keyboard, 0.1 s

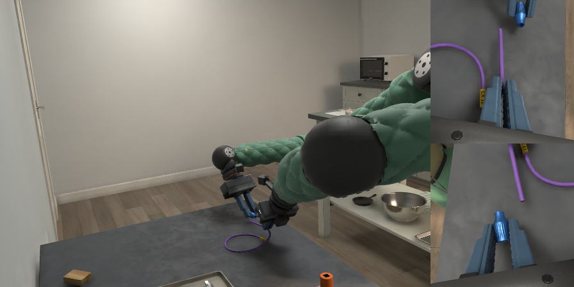R 75 538 1282, 34 78 -52, -84 0 -55, 18. L 116 528 1158, -24 75 61, 93 0 36, 5. Base. Camera 572, -2 23 97, 100 8 0

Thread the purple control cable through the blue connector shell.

R> a6 s6 x18 L> x5
